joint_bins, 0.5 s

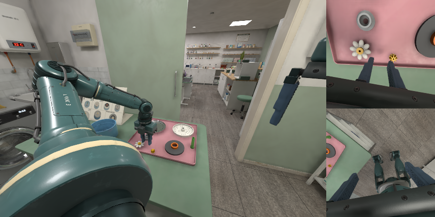R joints 143 6 -101 78 -38 97 -110, 350 33 377, 0 0 -100, 0 -100 0, 110. L joints 17 118 -43 115 108 -60 32, 284 504 64, -1 0 -100, 45 -89 -1, 32. Torso joints 371. Base. Head 54 24. Camera 83 75 473, 53 74 -41, 81 -59 0

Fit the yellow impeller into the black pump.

128 128 128 129 128 128 128 255 112 107 146 135 103 127 138 75 128 128 128 128 128 128
